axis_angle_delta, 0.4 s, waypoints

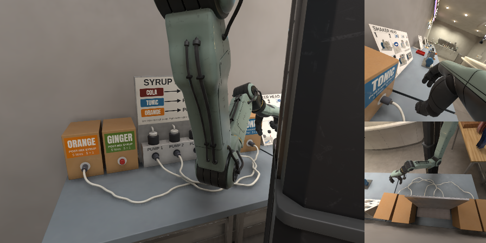R -55 -616 160, -3 -37 -93, -80 -55 25, 55, tips 19 19 149, 31 93 150, 8 93 150, -13 48 79. Base. Camera -39 344 438, 37 -89 -26, -92 -38 -1

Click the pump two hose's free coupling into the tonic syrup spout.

done
